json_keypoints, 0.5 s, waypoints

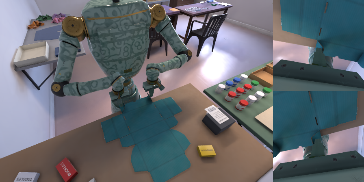R 310 -116 75, 1 1 -100, -1 -100 -1, 0. L 314 101 75, 1 1 -100, 1 -100 -1, 0. Base. Camera 811 -208 723, -64 26 -72, 39 92 -2
{"right": {"points": [308.7, -117.6, 195.5, 309.7, -106.3, 75.6, 309.6, -126.3, 75.4]}, "left": {"points": [313.7, 99.1, 195.4, 314.5, 90.8, 75.2, 314.4, 110.8, 75.5]}, "base": [0.0, 0.0, 0.000]}

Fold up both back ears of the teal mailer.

{"right": {"points": [424.8, -188.6, 205.5, 426.0, -177.5, 85.6, 425.8, -197.5, 85.4]}, "left": {"points": [427.5, 172.5, 204.2, 427.7, 164.7, 84.0, 427.6, 184.7, 84.4]}, "base": [0.0, 0.1, 0.001]}
